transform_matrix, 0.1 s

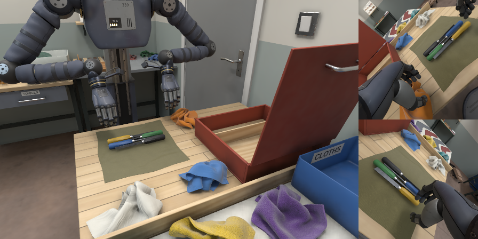R 326 -120 883, -2 -1 -100, 99 15 -2, 33, tips 15 23 124, 21 71 125, 4 71 125, -13 72 122, -27 74 109. L 272 146 889, 0 0 -100, -98 19 0, 45, tips 15 -17 124, 21 -77 125, 3 -77 125, -12 -77 122, -27 -79 109. Base. Camera 1165 -195 1304, -81 37 -46, 41 91 1
right matrix: -0.147 0.989 -0.021 0.326 0.989 0.147 -0.006 -0.120 -0.003 -0.022 -1.000 0.883; gripper: 0.033; thumb: 0.015 0.023 0.124; index: 0.021 0.071 0.125; middle: 0.004 0.071 0.125; ring: -0.013 0.072 0.122; little: -0.027 0.074 0.109
left matrix: -0.192 -0.981 0.003 0.272 -0.981 0.192 -0.003 0.146 0.002 -0.004 -1.000 0.889; gripper: 0.045; thumb: 0.015 -0.017 0.124; index: 0.021 -0.077 0.125; middle: 0.003 -0.077 0.125; ring: -0.012 -0.077 0.122; little: -0.027 -0.079 0.109
base: 0.000 0.000 0.000

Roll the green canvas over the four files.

right matrix: -0.145 0.989 0.004 0.298 0.989 0.145 -0.004 -0.131 -0.004 0.003 -1.000 0.873; gripper: 0.034; thumb: 0.015 0.022 0.124; middle: 0.004 0.072 0.125
left matrix: -0.166 -0.986 0.020 0.270 -0.986 0.166 -0.003 0.111 0.000 -0.021 -1.000 0.877; middle: 0.004 -0.077 0.125; ring: -0.012 -0.078 0.122; little: -0.027 -0.080 0.109
